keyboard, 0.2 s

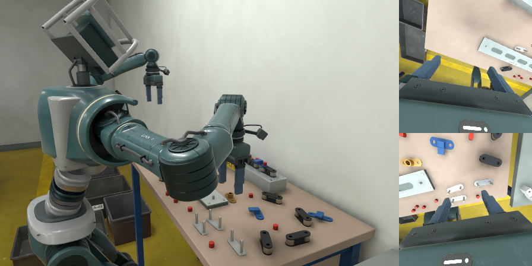R 83 320 709, 0 100 0, 43 0 -90, 72. L -220 184 1377, 0 100 0, 56 -1 -83, 110. Base. Camera 1316, 0 25 97, 100 0 0

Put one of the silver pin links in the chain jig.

R> d7 f27 s33 e2 L> a3 f2 w4
